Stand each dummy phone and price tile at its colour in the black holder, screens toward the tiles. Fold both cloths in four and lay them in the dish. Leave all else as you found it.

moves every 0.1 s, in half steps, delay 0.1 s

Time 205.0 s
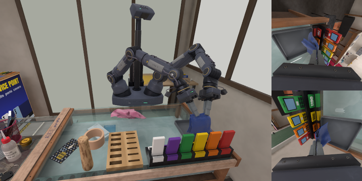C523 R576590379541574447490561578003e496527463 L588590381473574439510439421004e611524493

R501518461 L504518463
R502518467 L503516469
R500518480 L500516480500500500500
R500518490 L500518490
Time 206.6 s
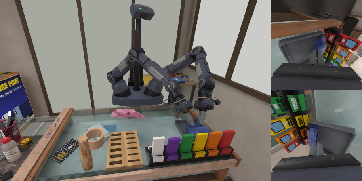C523 R576608385541574447490562578003e500529464 L587608387474574438510438422004e615528491

R492522534 L494520534
R494520534 L493518532
R493518532 L495516529
R493516528 L495514527
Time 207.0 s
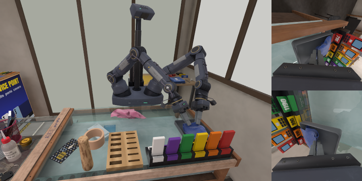C523 R575613392541574447490562578003e502527468 L587612393474574438510438422004e615528495

R494512523 L494512525
R495508519 L495508519
R497506515 L497506515
R498502511 L498502511
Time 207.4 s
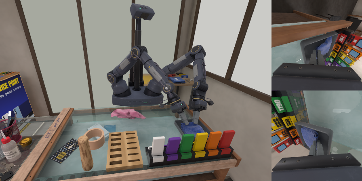C523 R574615396541574447490562578003e504526472 L586615398474574438510438422004e616527497

R497500507
hold
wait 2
R496498501500500500514 L498498502500500500513
hold
